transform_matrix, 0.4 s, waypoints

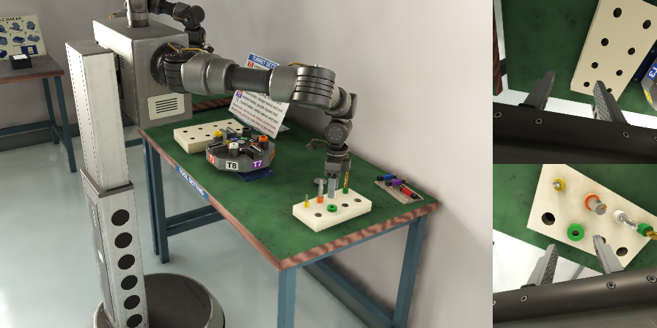R 456 -490 111, 0 1 -100, 79 62 0, 53. L 440 398 233, 0 0 -100, -3 -100 0, 58. Base. Camera -513 -1501 889, 48 75 -45, 84 -54 0
right matrix: -0.618 0.786 -0.004 0.456 0.786 0.618 0.006 -0.490 0.007 0.000 -1.000 0.111; gripper: 0.053
left matrix: 1.000 -0.027 0.000 0.440 -0.027 -1.000 -0.002 0.398 0.000 0.002 -1.000 0.233; gripper: 0.058
base: 0.000 0.000 0.000

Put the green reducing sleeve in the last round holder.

right matrix: -0.619 0.785 0.002 0.459 0.785 0.619 0.000 -0.491 -0.001 0.002 -1.000 0.050
left matrix: 1.000 -0.027 0.000 0.440 -0.027 -1.000 -0.003 0.399 0.000 0.003 -1.000 0.232
